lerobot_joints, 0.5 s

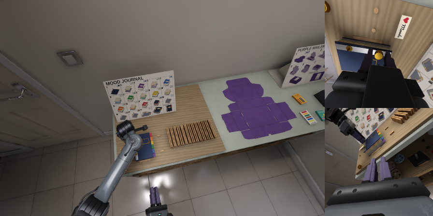R joints -24 6 -78 76 69 15 -135, 173 46 871, 94 20 -26, 5 -87 -48, 13. L joints 8 4 -27 88 63 -98 66, 434 173 874, 0 0 -100, 98 21 0, 33. Torso joints 575. Base. Head 0 62. Camera 224 0 1689, 47 0 -88, 0 -100 0
{"right_j1.pos": -24.0, "right_j2.pos": 6.5, "right_j3.pos": -77.5, "right_j4.pos": 76.0, "right_j5.pos": 69.4, "right_j6.pos": 14.8, "right_j7.pos": -135.2, "right_grip.pos": 14, "left_j1.pos": 8.2, "left_j2.pos": 3.5, "left_j3.pos": -27.0, "left_j4.pos": 87.7, "left_j5.pos": 62.5, "left_j6.pos": -97.8, "left_j7.pos": 66.1, "left_grip.pos": 35, "t1.pos": 575.3, "forward.pos": 0.0, "left.pos": 0.0, "turn_left.pos": 0.0, "pan.pos": -0.1, "tilt.pos": 62.1}

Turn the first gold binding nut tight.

{"right_j1.pos": -23.9, "right_j2.pos": 6.5, "right_j3.pos": -77.6, "right_j4.pos": 76.1, "right_j5.pos": 69.4, "right_j6.pos": 14.7, "right_j7.pos": -135.3, "right_grip.pos": 14, "left_j1.pos": 9.7, "left_j2.pos": 3.9, "left_j3.pos": -28.8, "left_j4.pos": 86.2, "left_j5.pos": 69.3, "left_j6.pos": -98.7, "left_j7.pos": 120.5, "left_grip.pos": 35, "t1.pos": 574.8, "forward.pos": 0.0, "left.pos": 0.1, "turn_left.pos": 0.0, "pan.pos": -0.1, "tilt.pos": 62.1}
